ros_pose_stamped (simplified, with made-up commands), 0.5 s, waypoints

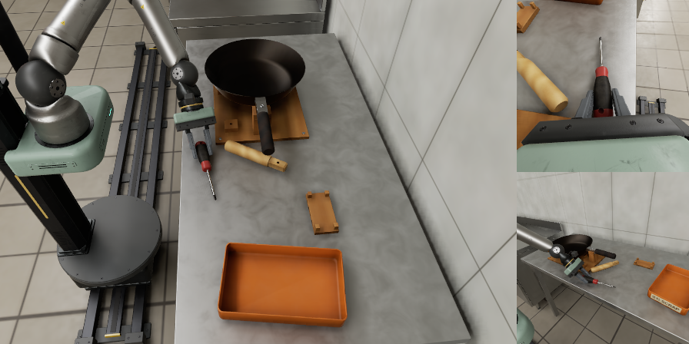R 442 -128 18, 14 -69 -70, -98 -21 0, 33. Base. Camera 519 -884 801, 7 65 -76, 99 -10 0
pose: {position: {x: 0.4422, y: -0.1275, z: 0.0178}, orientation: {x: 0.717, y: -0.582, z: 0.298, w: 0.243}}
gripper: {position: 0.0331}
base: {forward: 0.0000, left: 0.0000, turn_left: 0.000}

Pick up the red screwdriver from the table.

pose: {position: {x: 0.4466, y: -0.1249, z: 0.0418}, orientation: {x: 0.715, y: -0.585, z: 0.296, w: 0.243}}
gripper: {position: 0.0231}
base: {forward: 0.0000, left: 0.0001, turn_left: 0.000}
